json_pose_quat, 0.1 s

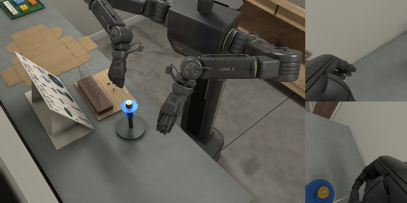R 473 -114 284, 0 0 -100, 89 45 0, 0, tips 15 32 90, 16 42 92, 5 37 55, -8 36 48, -18 35 44. L 546 159 347, 0 0 -100, -100 0 0, 81, tips 13 10 103, 18 -89 104, 3 -90 105, -11 -90 102, -24 -88 86. Base. Camera 1070 479 1155, -52 -39 -76, -60 80 0
{"right": {"position": [0.473, -0.114, 0.284], "rotation": [0.001, -0.525, -0.851, 0.001], "gripper": 0.000, "thumb": [0.015, 0.032, 0.090], "index": [0.016, 0.042, 0.092], "middle": [0.005, 0.037, 0.055], "ring": [-0.008, 0.036, 0.048], "little": [-0.018, 0.035, 0.044]}, "left": {"position": [0.546, 0.159, 0.347], "rotation": [0.001, 0.708, -0.707, -0.001], "gripper": 0.081, "thumb": [0.013, 0.010, 0.103], "index": [0.018, -0.089, 0.104], "middle": [0.003, -0.090, 0.105], "ring": [-0.011, -0.090, 0.102], "little": [-0.024, -0.088, 0.086]}, "base": [0.000, 0.000, 0.000]}

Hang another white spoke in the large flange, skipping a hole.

{"right": {"position": [0.479, -0.115, 0.243], "rotation": [0.022, -0.564, -0.825, 0.031], "thumb": [0.018, 0.043, 0.084], "index": [0.018, 0.032, 0.085], "middle": [0.005, 0.037, 0.054], "ring": [-0.009, 0.036, 0.048], "little": [-0.017, 0.035, 0.044]}}
